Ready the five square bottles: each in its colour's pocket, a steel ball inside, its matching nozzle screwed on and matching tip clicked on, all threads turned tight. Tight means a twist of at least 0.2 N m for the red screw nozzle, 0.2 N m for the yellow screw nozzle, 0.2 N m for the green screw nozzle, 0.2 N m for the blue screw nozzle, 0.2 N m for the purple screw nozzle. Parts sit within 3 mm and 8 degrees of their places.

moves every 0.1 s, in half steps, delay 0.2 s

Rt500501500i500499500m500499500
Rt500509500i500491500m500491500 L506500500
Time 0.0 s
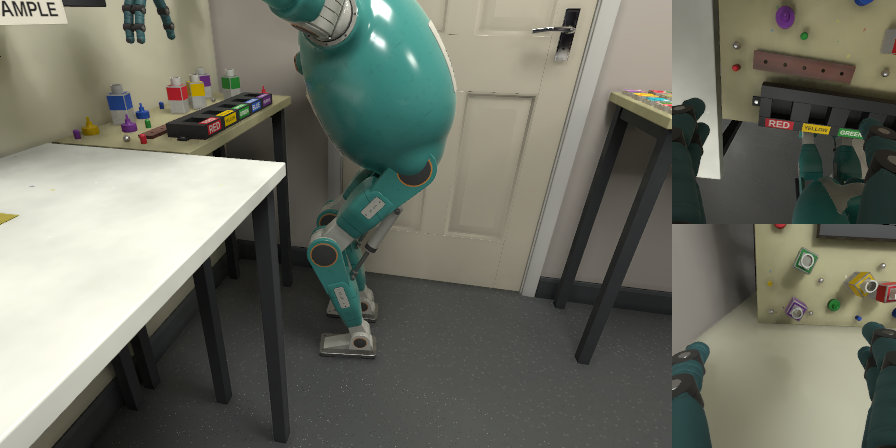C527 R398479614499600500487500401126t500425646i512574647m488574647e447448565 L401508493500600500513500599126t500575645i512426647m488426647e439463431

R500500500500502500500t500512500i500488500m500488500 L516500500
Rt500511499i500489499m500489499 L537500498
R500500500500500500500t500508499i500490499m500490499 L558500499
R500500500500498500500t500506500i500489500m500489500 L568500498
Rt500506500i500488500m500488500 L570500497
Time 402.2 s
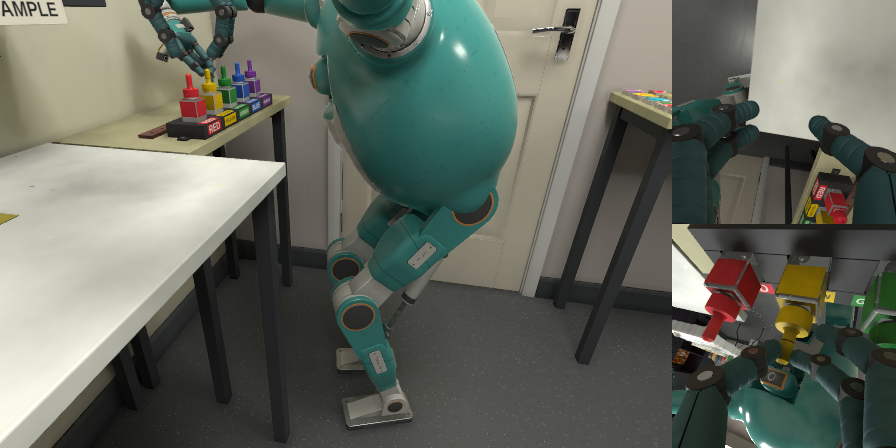C527 R418530514557566450536534587016t500490644i512534647m488512646e445485587 L449508406500600500400500508042t500530646i512471647m488471646e490466345

Rt500498500i500501500m500501500
Rt500497500i500503500m500503500
Rt500496500i500504500m500505500
Rt500488501i500508500m500513500
Rt500483500i500508499m500516500
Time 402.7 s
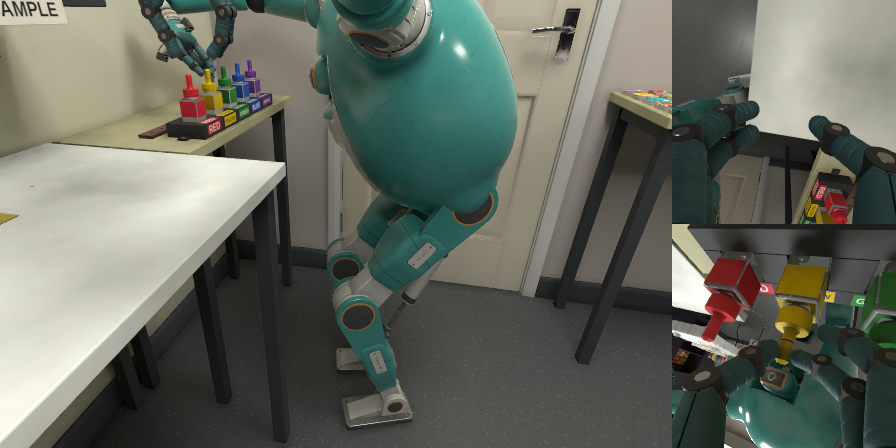C527 R418530514557566450536534587020t500487644i512536647m488513646e445485587 L449508406500600500400500508042t500530646i512471647m488471646e489466345

R500498500t500485500i500504499
R495488504t500491500i500499499
R490474509i500495500m500503500
R485456512i500494500
R481446515i500493500
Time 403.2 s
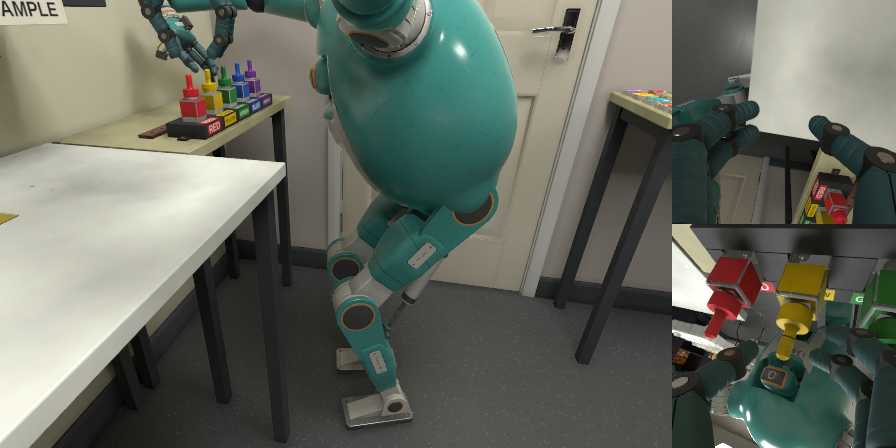C527 R418528514557566450536534587050t500469645i512542646m488530646e445485587 L449508406500600500400500508042t500530646i512471647m488471646e489466345

R488464509i500493500
R497488503i500493500
hold
hold
R502500499503500503500t500503500i500496500m500496500
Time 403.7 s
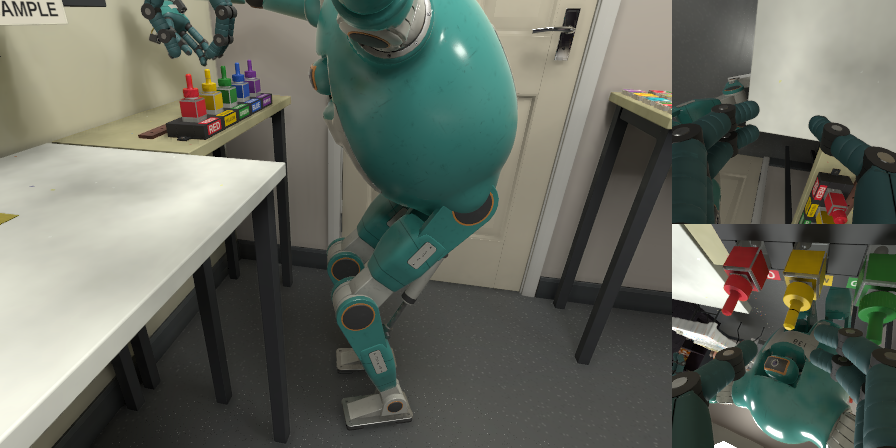C527 R415519517556566450536534587047t500468645i512533647m488530646e444482586 L449508406500600500400500508042t500530646i512471647m488471646e489466345

R504500499506500507500t500504500i500495500
R506500498509500512500t500504500i500495500m500495500
R507500496515500519500t500504500i500495500m500496500e512474505
R509498495518500522500t500504500i500495500m500496500
R509498495518500522500t500504500i500496500m500496500
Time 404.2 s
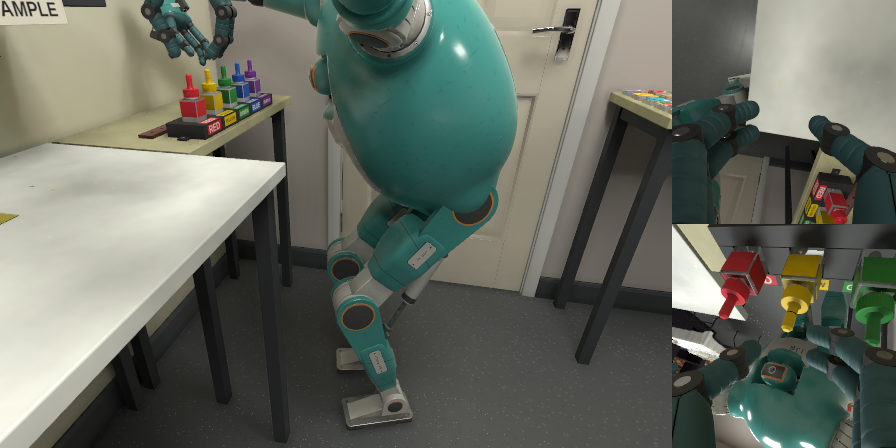C527 R416519517552572454534531589037t500472645i512526647m488526646e445481587 L449508406500600500400500508042t500530646i512471647m488471646e489466345

R509498495521500523500m500498500
R509498495521500523500t500512497i500491498m500491498
R509498495519500524500t500502500i500498500m500498500
R509500495519500524500t500509497i500493498m500493498
R511500495518500522500t500495502i500503501m500503501
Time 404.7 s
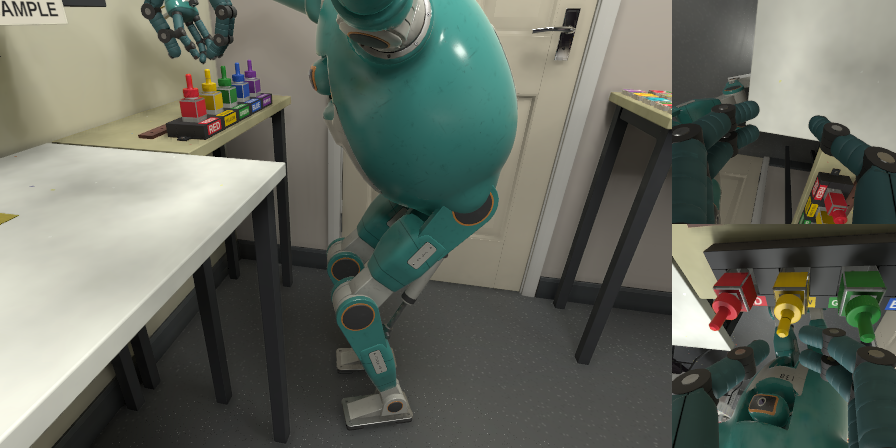C527 R418519516536588469529521593025t500479645i512520646m488521646e448474587 L449508406500600500400500508042t500530646i512471647m488471646e489466345

R511500495518502522500i500504501
R509500495521502523500
R509498495520500521500
R511500495518500520500
R510500497516500521500
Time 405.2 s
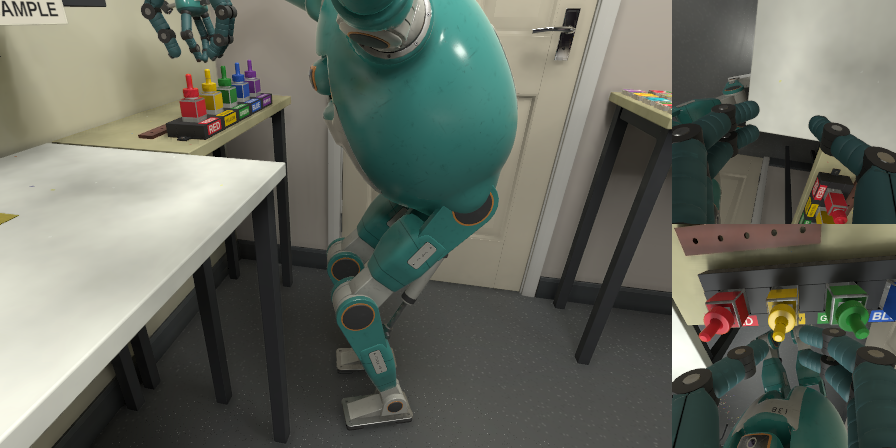C527 R420520515513598488526508596026t500478646i512521647m488520646e449470586 L449508406500600500400500508042t500530646i512471647m488471646e489466345

R506500498512500515500
R504500499508500508500
hold
hold
R500500500500500500500
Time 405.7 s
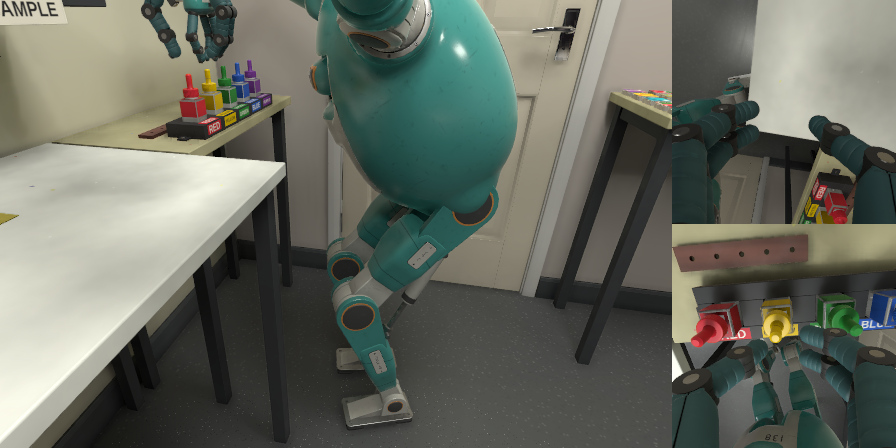C527 R422520514500600500526500597027t500477646i512521647m488521646e448467584 L449508406500600500400500508042t500530646i512471647m488471646e489466345

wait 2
R504504507
R509508516
R507512519
R506514513
R502514508
R501512504
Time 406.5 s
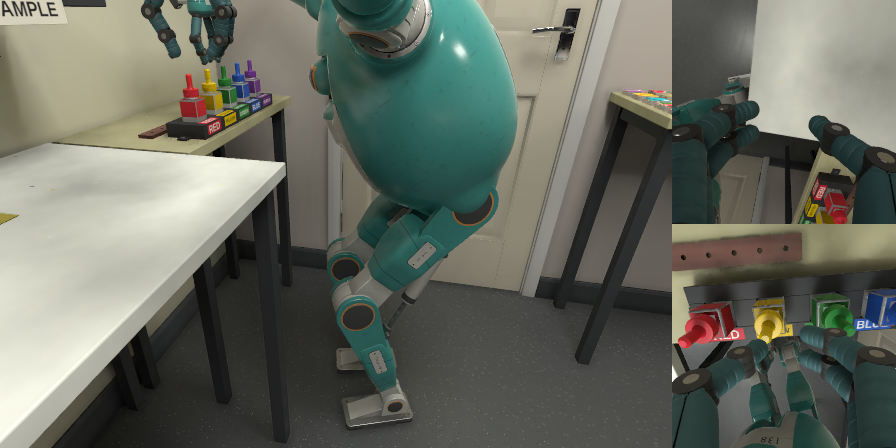C527 R423521516500600500526500597027t500477646i512521647m488521646e450468586 L449508406500600500400500508042t500530646i512471647m488471646e489466345

R501514502
R500518500e500500500
R500526500e498504501
R501532502e495506497
R502530506
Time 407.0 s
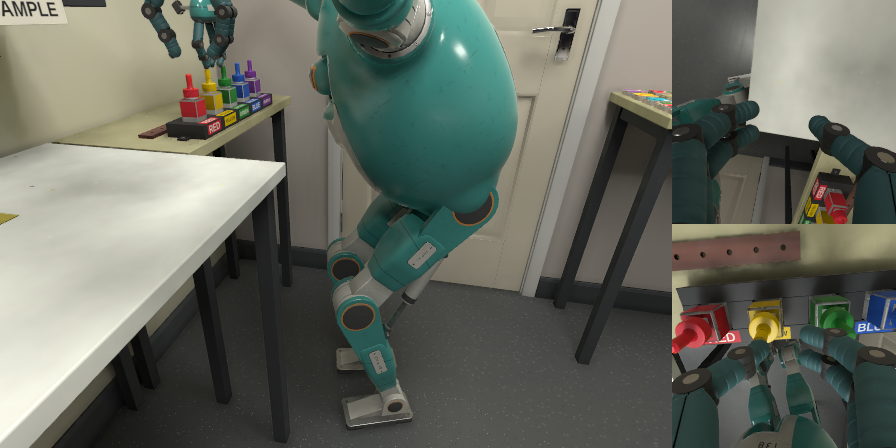C527 R423524517499600499526501597025t500479645i512521647m488521646e451468587 L450508406500600500400500508042t500530646i512471647m488471646e489466345

R502528506t500493504
Rt500491504
Rt500490505
Rt500489505
Rt500488506
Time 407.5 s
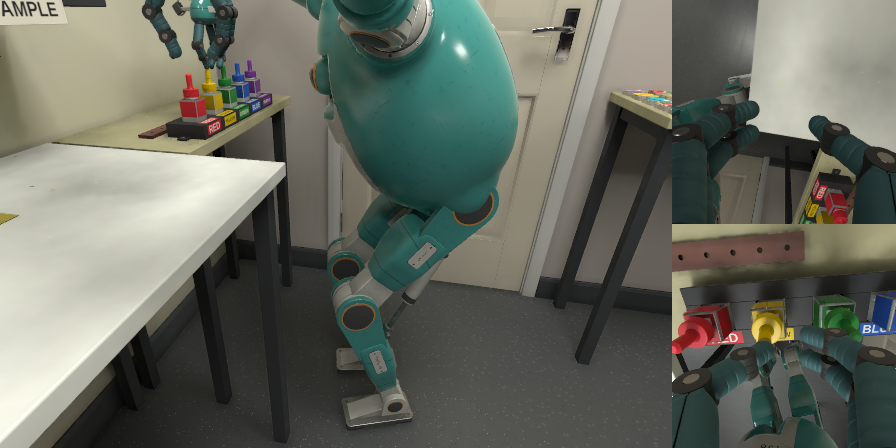C527 R423524517498600498526503597021t500483642i512521647m488521646e451468588 L450508406500600500400500508042t500530646i512471647m488471646e489466345

Rt500487506
Rt500487506
Rt500486506
Rt500485506
hold
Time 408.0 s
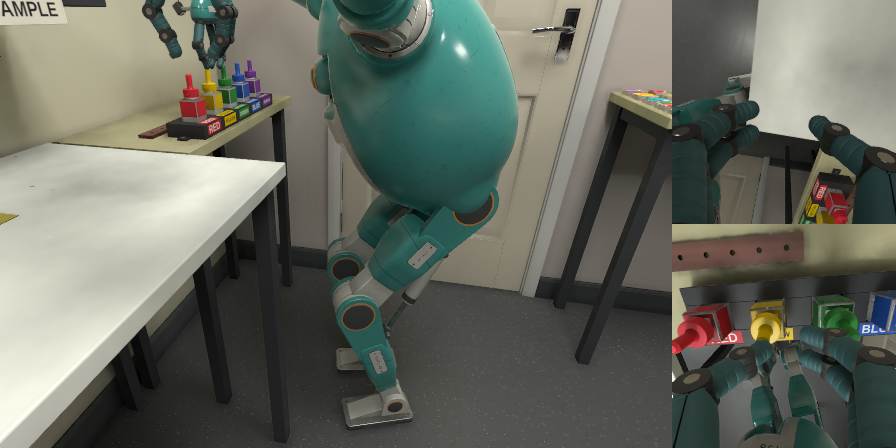C527 R423524517498600497526503597023t500481644i512521647m488521646e451468588 L450508406500600500400500508042t500530646i512471647m488471646e489466345

Rt500485505
R501524504t500479504i500506500m500507500
R501506504t500468502i500514500m500515500
R501492502t500464500i500515500m500516500
R500486500t500472497
